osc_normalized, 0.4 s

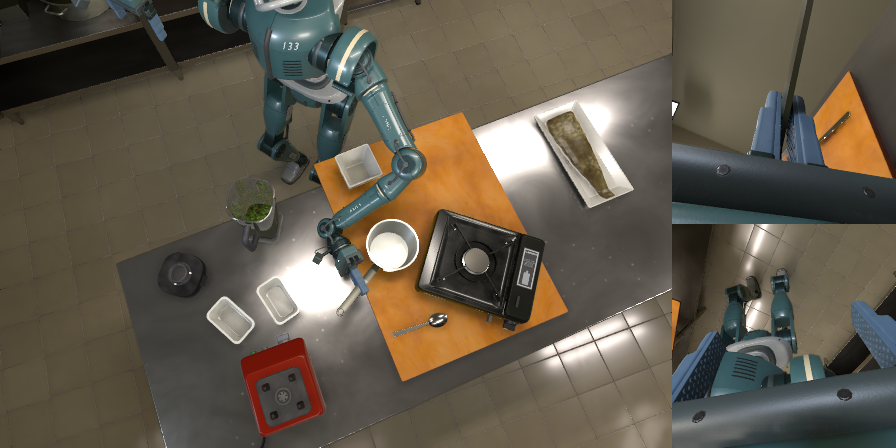R 332 -208 506, -1 0 -100, 0 -100 0, 110. L 550 550 134, 52 84 11, 24 -3 -97, 7. Camera 732 560 1343, -24 -14 -96, -51 86 1

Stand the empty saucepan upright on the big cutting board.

[0.000, 0.000, 0.000, 0.000, 0.000, 0.000, -1.00, 0.000, 0.000, 0.001, 0.003, 0.008, -0.001, 0.09]
